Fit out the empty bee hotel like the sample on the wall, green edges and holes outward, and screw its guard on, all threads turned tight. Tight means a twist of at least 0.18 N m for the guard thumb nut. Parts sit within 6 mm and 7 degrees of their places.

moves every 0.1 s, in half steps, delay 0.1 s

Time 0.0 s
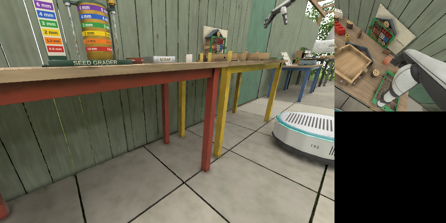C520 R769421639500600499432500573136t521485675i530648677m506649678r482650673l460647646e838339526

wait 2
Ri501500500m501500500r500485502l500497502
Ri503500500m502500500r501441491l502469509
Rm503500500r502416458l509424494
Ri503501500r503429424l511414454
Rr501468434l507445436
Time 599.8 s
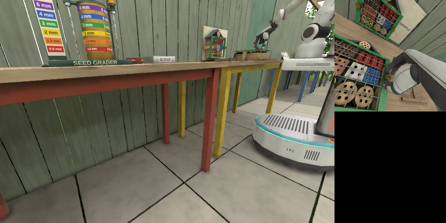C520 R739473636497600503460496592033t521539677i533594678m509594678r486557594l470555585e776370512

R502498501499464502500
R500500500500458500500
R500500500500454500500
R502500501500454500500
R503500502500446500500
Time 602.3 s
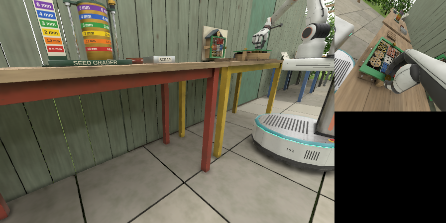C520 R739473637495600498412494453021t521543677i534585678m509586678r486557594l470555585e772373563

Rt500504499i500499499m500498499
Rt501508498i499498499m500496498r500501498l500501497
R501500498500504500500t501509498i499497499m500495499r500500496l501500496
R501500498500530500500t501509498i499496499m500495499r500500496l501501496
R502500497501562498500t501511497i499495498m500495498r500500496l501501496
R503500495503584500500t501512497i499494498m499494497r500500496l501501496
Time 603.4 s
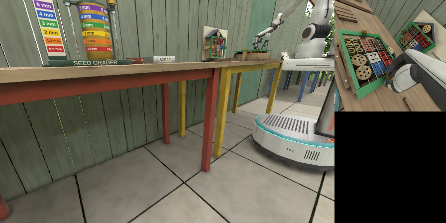C520 R739473637496600500409497541017t521546676i534583678m508586678r486557584l470557576e772368534

R501500496503554500500
R501500496501552498500r500502498l500501498
R501500496502546497500
R501500496504538498500
R502500497503532500500t502513496i498490497m500490496r499502499
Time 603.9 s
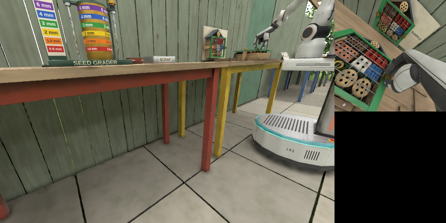C520 R739473637498600503441497581017t521547676i534584678m509587678r486559580l469559572e774369517

R502500497501530498500
R501500498501532498500
R500500497501532498500
R500500497501530498500
R501500496500528497500
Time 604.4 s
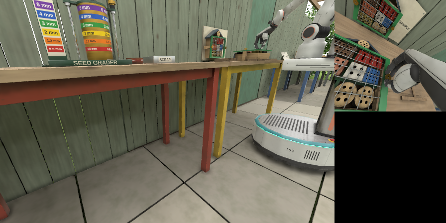C520 R739474637499600504465496594017t521547676i534584678m509586678r485561579l469559572e777371512

R501500496500530497500
R500502497498532499500
R500502497500532500500
R501500496501534498500
R501500496500536497500
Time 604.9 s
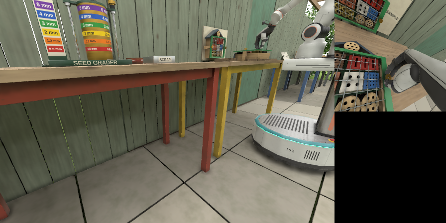C520 R739474637501600503496497600017t521547676i533584678m509587678r485561579l469559572e780371513

R501502498500548497500
R501500498500562497500
R498500499500574497500
R500500500500586497500
R500500500500594497500
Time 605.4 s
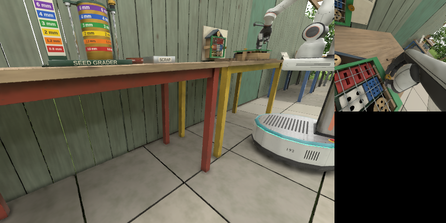C520 R739474637503600502545496589017t522547676i534585678m509586678r485561579l469559572e778369524

R500500500500596497500
R500500500498596499500
R500500500498594499500
R502500501497594498500
R502500501497596498500
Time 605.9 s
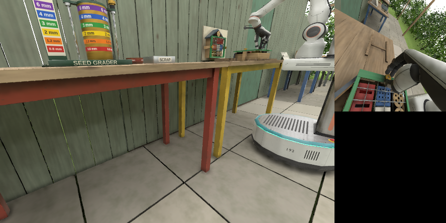C520 R739474637505600499598495521017t522546676i533584678m509585678r485561579l469559572e761370549

R503500500497596500500
R503500500499596502500
R503500500500592500500
R504500498500586500500
R502500497499572502500
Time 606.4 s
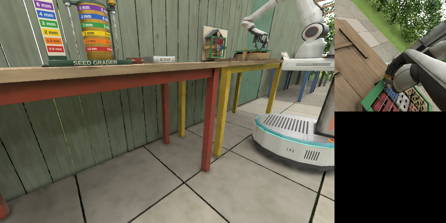C520 R739473637503600495577494436017t522546676i533584678m509585678r485561579l469559572e753379571

R501498498499538502500t500514496i499491497m499491496
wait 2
Rt500513497i498493498m499492497
Rt500506499i499497499m500496499
Rt500499500i500501500m501500500
Rm500501500
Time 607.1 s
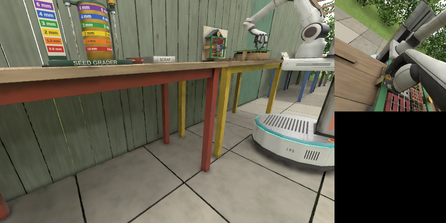C520 R739473638501600493551494414018t521545676i534584678m509586678r485561579l469559572e755381576

Rt500498500i500501500m500502500
Rt500498500i500502500m500502500
Rt500496500i500504500m500504500
Rt500495500i500509500m500506500r500500504l501498505
Rt500497500i500507500r500498505l500498505
Rr500497510l501497508
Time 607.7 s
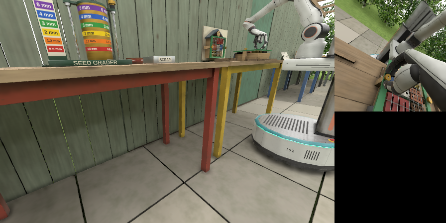C520 R739473637501600493551494414031t521540676i534592678m509592678r486560582l469558575e755381576

Rr500499506
R501498498500476500500r500500505l501500504
R500496497500440500500r500500503l501500502
R498494496502414501500r500500503l501500503
R498494496503400500500
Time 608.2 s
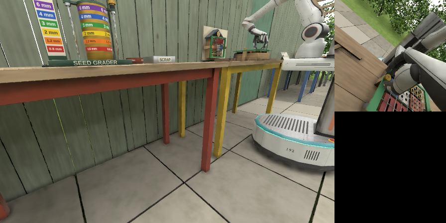C520 R739473637502600494574494433033t521539676i534594678m509594678r486558591l470556582e753380573

R500496497503396500500r500499502l500500502
R498496496503394500500
R501496496503396500500r500499501
R501496496503394500500
R502498494502394501500
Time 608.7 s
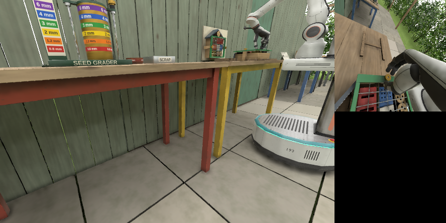C520 R739473637504600499597496523033t521539676i534594678m509594678r486557593l469556584e760371551

R502498494502396501500
R502498497503402502500
R502496497503406502500
R503498495503416502500
R502498497503438502500
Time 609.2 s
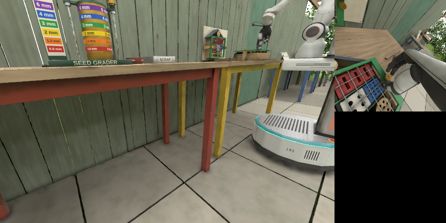C520 R739474637502600502546497589033t521539676i534594678m509594678r486557593l469556584e778369524

R501498498502456501500
R503496500502460501500
R503498500500462503500
R503498500500462503500
R502498501502466501500
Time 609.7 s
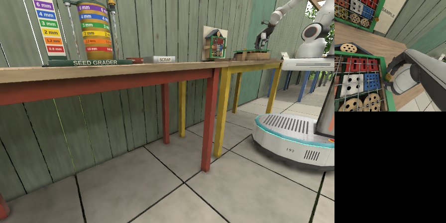C520 R739473636499600503497497600033t521539676i534594678m509594678r486557593l469556584e781371513

R502498501502472501500
R502500501500472503500
R503500500500472503500
R503498500500472500500
R502498501500470500500
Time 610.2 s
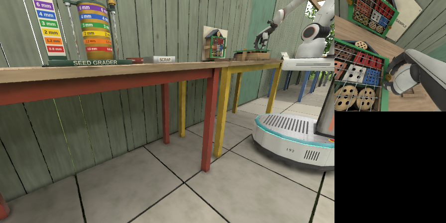C520 R740473636498600504469496595033t521539676i534594678m509594678r486557593l469556584e778371511

R502500501499470502500
R502500501499470502500
R502500501500466500500
R500500500500460500500
R502500501499456502500
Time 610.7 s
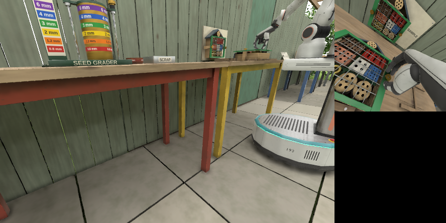C520 R740473637497600503442496582033t521539676i534594678m509594678r486557593l469556584e774370516

R502500501499452502500
R502500501499450502500
R502500501500436500500
R503502502500424500500
R503502502498414499500
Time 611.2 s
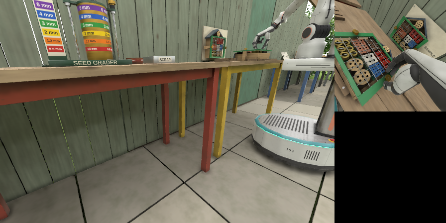C520 R739472637495600502409495541033t521539676i534594678m509594678r486557593l469556584e772368530

R502504501498404499500
R502506501496402499500
R502506501496408499500
R502504501497434498500
R503502500497472498500
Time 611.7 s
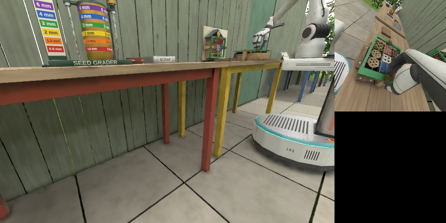C520 R739473638494600500409494460033t521539676i534594678m509594678r486557593l469556584e772371559

R501500498
hold
Ri499499500m500499500
R501500498t500504500i499494500m500494500
hold
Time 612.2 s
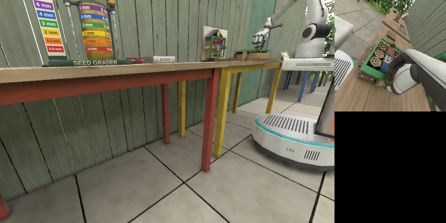C520 R739473637495600498411494454033t521539676i534594678m509594678r486557593l469556584e772373563

Rt500504501i500494500m500494500
Rt500504500i500494499m500494499
Rt500504500i500494500m500498500
Rt500502500i500495500
R501500498t500504499i500499500m500497499
